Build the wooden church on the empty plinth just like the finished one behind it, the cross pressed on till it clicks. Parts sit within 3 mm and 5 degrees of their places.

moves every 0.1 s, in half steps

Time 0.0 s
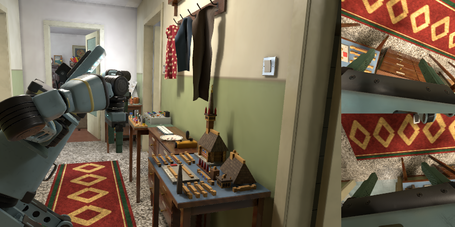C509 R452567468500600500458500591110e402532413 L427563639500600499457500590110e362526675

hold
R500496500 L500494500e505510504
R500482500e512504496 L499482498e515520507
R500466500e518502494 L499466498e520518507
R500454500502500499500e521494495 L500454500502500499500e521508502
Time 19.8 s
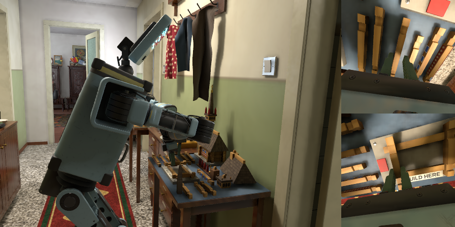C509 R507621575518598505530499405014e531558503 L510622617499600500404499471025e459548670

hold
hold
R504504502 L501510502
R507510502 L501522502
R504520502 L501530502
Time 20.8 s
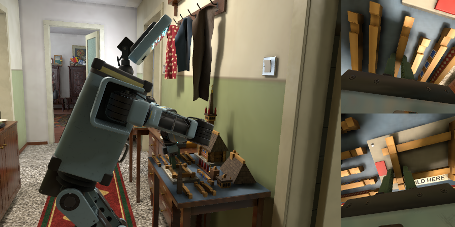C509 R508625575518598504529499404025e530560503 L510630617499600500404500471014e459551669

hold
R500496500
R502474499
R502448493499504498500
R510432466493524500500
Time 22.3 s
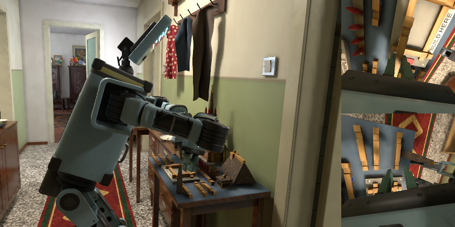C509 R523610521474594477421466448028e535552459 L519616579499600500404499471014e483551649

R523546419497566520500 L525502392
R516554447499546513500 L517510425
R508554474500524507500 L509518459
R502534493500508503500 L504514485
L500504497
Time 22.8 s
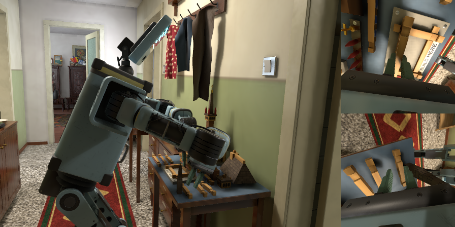C509 R525621510460591487413458473028e528557444 L522618564500600500404500470014e492554634

R501500502
hold
L500502500
L501508502
L501516502
L500522500
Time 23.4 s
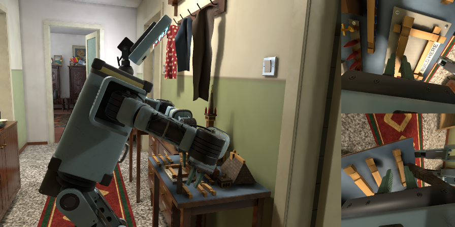C509 R525621510461591487413458473028e528557444 L522620565500600500404500470014e492555634

L500524500
L500516500
L500506500500500500511
hold
hold
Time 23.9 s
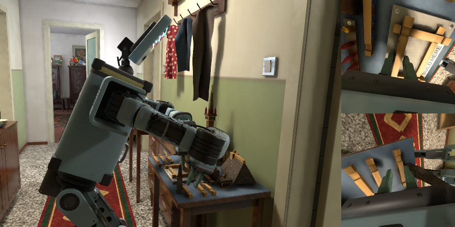C509 R525621510461591487413458473028e528557444 L522623565500600500404500471025e491557633

hold
L500496500
L500478500
L496456505
L478446524
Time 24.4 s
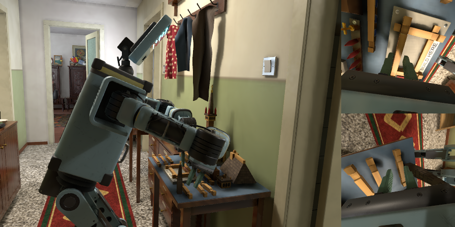C509 R526621510461591487413458473028e528557444 L522617565500600500404500471025e492555634

L457448546
L438466568
L424484583e440482588
L417496590e428486592
L417500590e417488590
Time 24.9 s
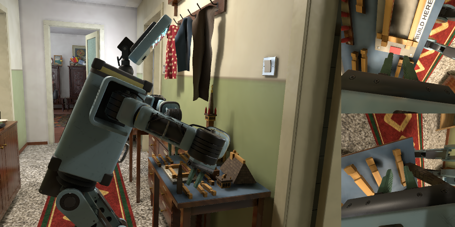C509 R525622511460591487413458473028e528557444 L503611585500600500404500471025e479549655

L418506587
L418510587
L421530582
L433546571
L455552547
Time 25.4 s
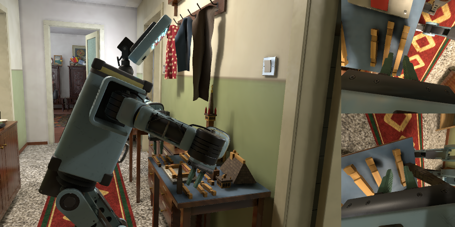C509 R525621511461591487413458473028e528557444 L483618607500600500404500470025e452549674

L479548523
L495532506
hold
hold
hold
L500508500
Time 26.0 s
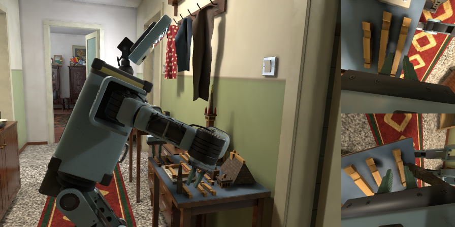C509 R525621510461591487413458473028e528557444 L481623608500600500404500471025e447552675

L500516500
L500524500
L500528500e503506498
L500522500
L503512500499500498475
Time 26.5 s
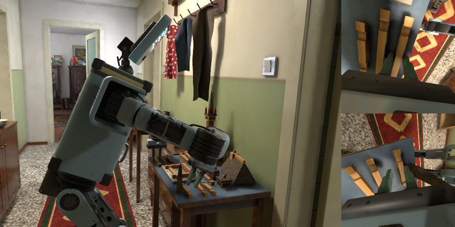C509 R525621511461591487413458473028e528557444 L481629608500600500404500471025e448553674

hold
hold
hold
L500496500
L500476497
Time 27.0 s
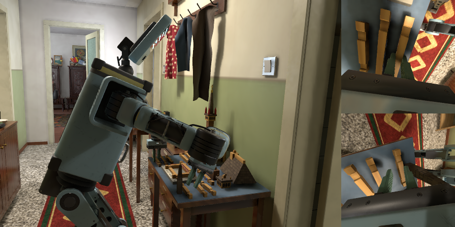C509 R525621511461591487413458473028e528557444 L481629608500600500404500471014e448554674

L505454489
L519442459
L536444424
L549462400501500502500e618506434
L553482390e619512416
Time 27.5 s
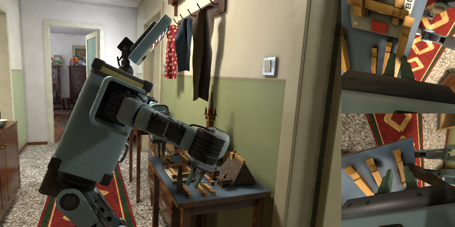C509 R525621510461591486413458473028e528557444 L490616591499600500404500471014e464552666

L554494387e606518405
L554498387e593518400
L551500391e579516401
L549502397e562512405
R500500500 L533510429
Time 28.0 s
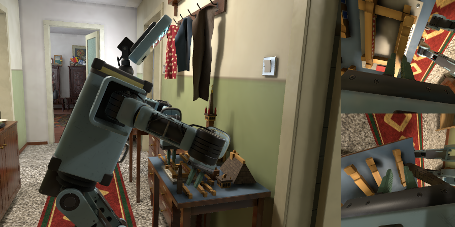C509 R526621510461591487413458473028e528557444 L504616562499600501404499470014e488556639

L519518461
L508514487
hold
L500500500
hold
R499502498
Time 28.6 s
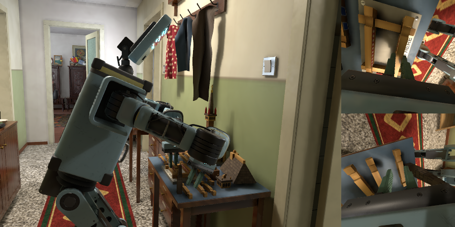C509 R525621510461591487413458473028e528557444 L505619559500600500404500470014e490558634

R494508499 L501506502
R492516499 L501512502
R488524497 L500520500
R488526497 L500522500
R490520497 L500516500
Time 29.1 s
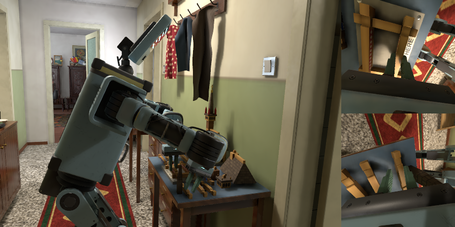C509 R523627510461591487413458473028e527559444 L505623559500600500404500471014e490560634

R496510498500500500472 L500506500500502500511
R499504498
hold
hold
R499512498 L503498500
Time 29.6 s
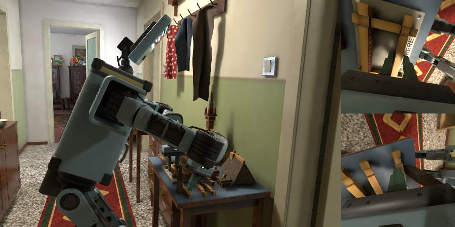C509 R523626510460591486413458473000e527559444 L505623560500600500404500471025e490560634

R500492500500496497500 L500476500
R509470506502490496500 L500456507
R538454522506468491500 L498456538
R563458538508446487500e533468555 L494468576500498500500
R575470549508436484500 L489484607
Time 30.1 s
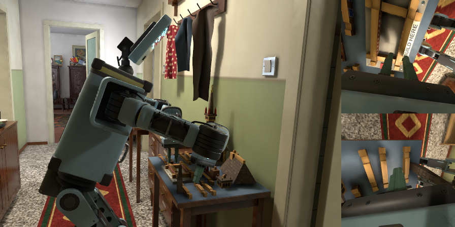C509 R532618516472594480422465448000e531555450 L504614570500600500404500471025e487555642

R579480554511432485500 L490494626
R570486558515430487500 L488500630
R556486566516430488500 L488504630e404472592
R516484570517432490500 L488516625501498502500e403476578
R476482569519434491500 L489528617e409486562
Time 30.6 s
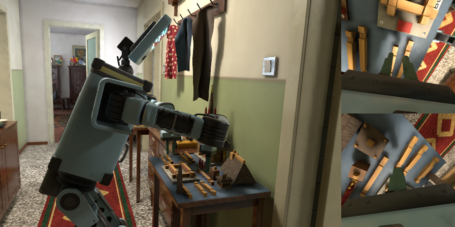C509 R544613533495598483468482407000e536550465 L501616605499600500405499470025e463549667

R446486559518432494500 L490542581
R432488549519432496500 L496544545500500500500
R422492542520434500500 L499530516
R424500538517442503500
R444514528510462503500
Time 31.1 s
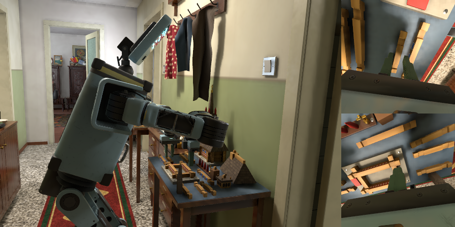C509 R526611546502600498525498403000e537551470 L500623614499600500405499470025e454551672

R466526518505482504500e499512513
R483520507
hold
hold
hold
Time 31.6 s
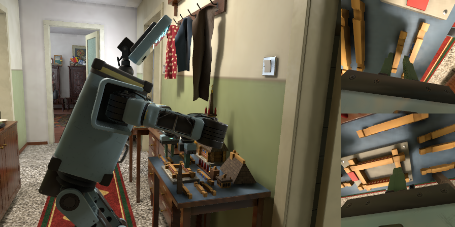C509 R523614547501600500530499405000e537552472 L500623614499600500405499470025e454551672

L501508502
L501516502
L500524500
L499528498
R500502500 L500522500
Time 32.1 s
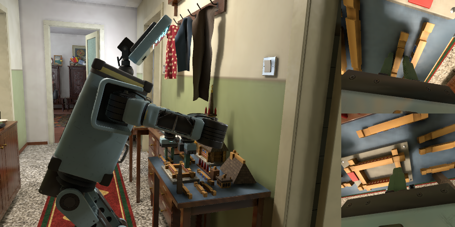C509 R523614547501600500530499405000e537552471 L500629614499600500405499470025e454553672

L500512500500500500475
L500504500
hold
hold
R500498497500498500525 L500496500
R501486484500492497500 L500478500500496500500
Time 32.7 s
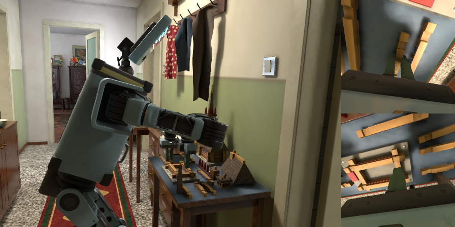C509 R523615547501600499530499405000e537553471 L500629614499600500405499470014e454554671

R502476469502484496500 L502456496502488499500
R502480449504464495500 L504446485500466500500
R504490435504446492500 L506446474500444500500e518484494
R507496428504438492500 L510456463500436500500e531492485
R505498429507436492500 L513466453500434500500e541500478
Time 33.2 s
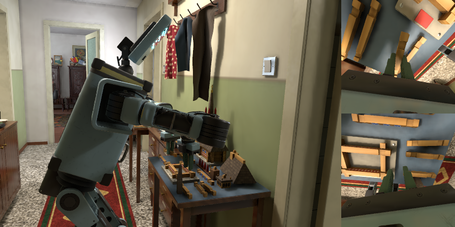C509 R524610533506600504563499422025e535547455 L501617609500600500422500438014e457550671

R503500429507436492500 L512480445498432501500e546510471
R503498429510436493500 L515486442500432500500
R503500429511434495500 L514494441500432500500
R503504429509434496500e443480405 L514498441500432500500
R502512432509436496500e440480415 L514500441500432500500
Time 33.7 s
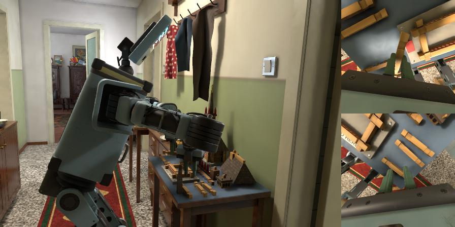C509 R525611513505599515596499472025e523543429 L505613593500600500474500404014e470554661

R502518434510436497500 L516500441500432500500
R500528438510436500500 L515502439500436500500
R500538446510438500500 L513504443500440500500
R498546464508454501500 L511510457500460500500
R499544481506474501500 L507518472497482500500
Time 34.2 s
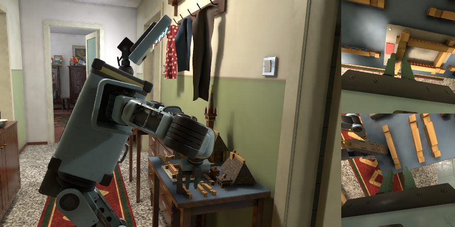C509 R525619498494597524597499525025e509542414 L509614579499600500527501404014e480561649

R500528493 L503514488499494498500
hold
L499500498500500500500
R500500500
R501502502
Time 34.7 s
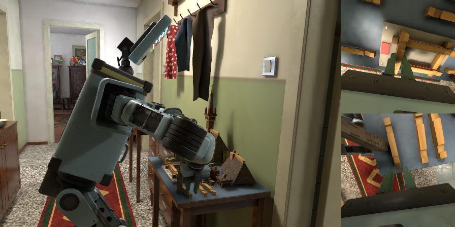C509 R525623497493597525595499530025e509543414 L509616577500600500529500404014e480562648

R501508502497498500500 L500506500
R500516503 L499514498501500502500
R498524504 L499520498e500502497
R498528507 L500522500
R499522506 L501514502
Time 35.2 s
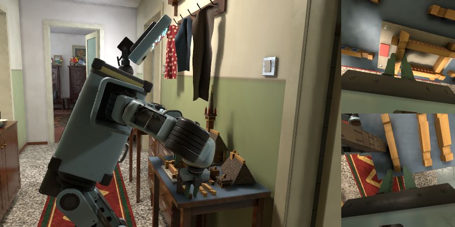C509 R524629498493597523595500531025e511545416 L509621577499600500529501404014e480563647

R500512503500500500475 L500508500500500500511
hold
hold
hold
R500496500 L500496500
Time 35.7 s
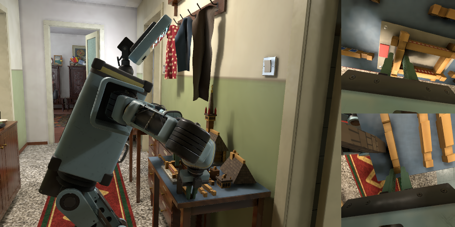C509 R524629498493597523595499531014e511546417 L509621577499600500529501404025e480563647

R501474502500498500500 L500476500
R506450505500492500500 L498454504500504500500
R529434519500470500500e523472518 L490448520500524500500
R554432533500448500500e545468539 L481456539500544500500
R579448547500434500500 L476468552500558500500
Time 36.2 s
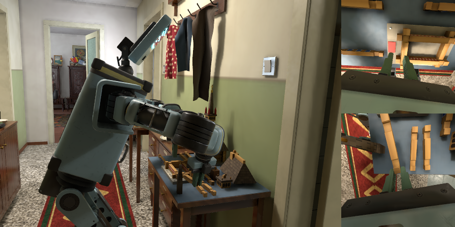C509 R533615503487597520583499555014e515540420 L506610582500600500507500400025e479557652

R589472554500430500500 L471482558500566500500
R584490565500430500500 L469492560498568501500
R574498575500430500500 L469498560500568500500
R542500588500428500500 L468502561500568500500
R507500599500428497500 L468508561500568500500
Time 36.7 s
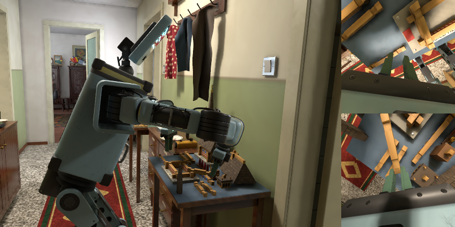C509 R550612524476597507531501595014e533541447 L498609598500600500447500416025e465551666

R470502598500428497500e531500611 L468516558501568502500e442480540
R446502589500430500500e523498602 L472526553500568500500
R437502583500436500500 L476538545500568500500
R435504580500444500500 L479552535500566500500
R452510557500466500500 L489552523500548500500
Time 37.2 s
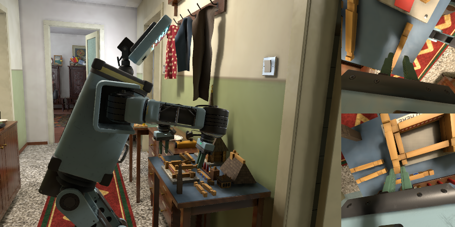C509 R535613547476597492473502596014e539542475 L491618610500600500408499461025e451550674

R472518533501486502500 L495548511500530500500
R489514513501496502500 L500528503500516500500
L500510500
hold
hold
R500508500 L500506500
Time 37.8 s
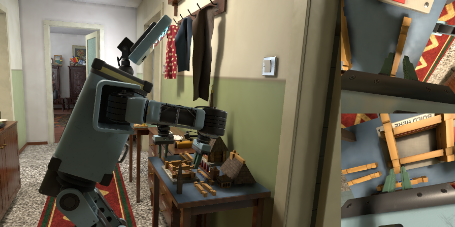C509 R533615550476597491470501595014e538544480 L491624611499600500404499471025e450552674

R502514499 L500514500
R502520499 L499524498
R500522500 L499528498
R500516500 L500522500
R500506500500500497511 L500510500500498500475
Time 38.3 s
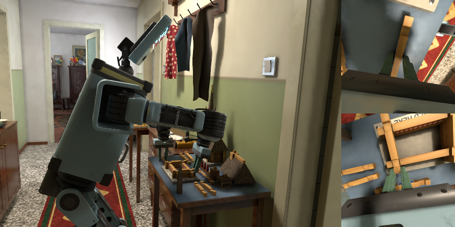C509 R533620550476597491470501595014e538547481 L491629611499600500404499471025e450555673

R500502500 L500504500
R500502500500500500500
hold
R501496502 L500496500
R500478500 L500480500e504484502
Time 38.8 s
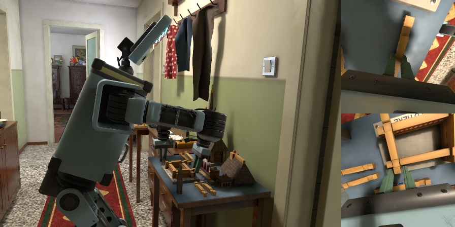C509 R533620550477597491470501595025e538547481 L490629611499600500405499470014e450555673

R501458494500504500500 L504458495
R506458474500520497500 L513432481
R509470451501538494500 L526418461
R514484435501554492500 L543428437
R515494429502564489500e488482405 L554450418
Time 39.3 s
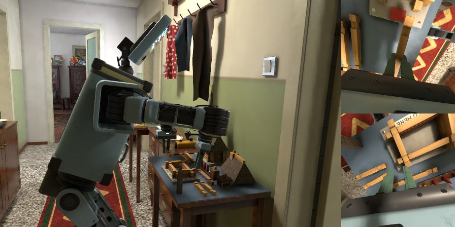C509 R535612541480598498496501600025e538541467 L496613603499600500405499470014e459549670

R517498428499570488500e483482409 L561472411
R517500428497570490500 L565486406
R516502427496570491500 L565496403
R517500425495570489500 L564498404e580502412
R516500424493570490500 L562504408
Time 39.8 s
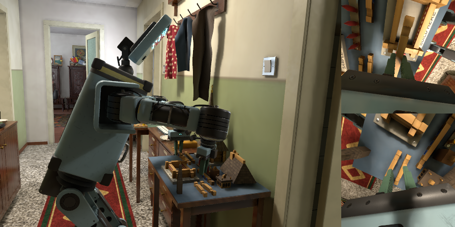C509 R540611521493600506558500582025e532538444 L513609578499600500405499470014e484550648

R515502425491570491500 L556512417
R516504427491570494500e471490450 L538522443
R514508428489566495500 L519530471
R512516442492548496500 L507522492
R505526456494530499500 L502510499500502500500
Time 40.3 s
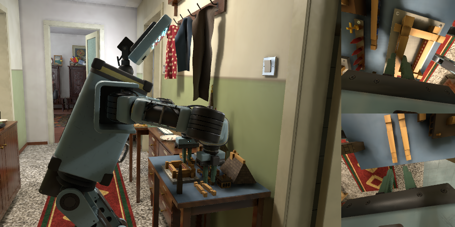C509 R544613502501600500593499536025e524537430 L522614565499600500405499470014e492553635

R504518478497514500500
R502506493
R500502500500500500500
hold
R500500500
L500504500
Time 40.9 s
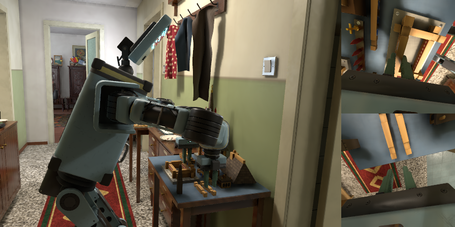C509 R544616499501600499596499529025e523538428 L522614565499600500404499471014e492553634

L501510502
L501518502
L500522500
L499516498
L500506500500500500511
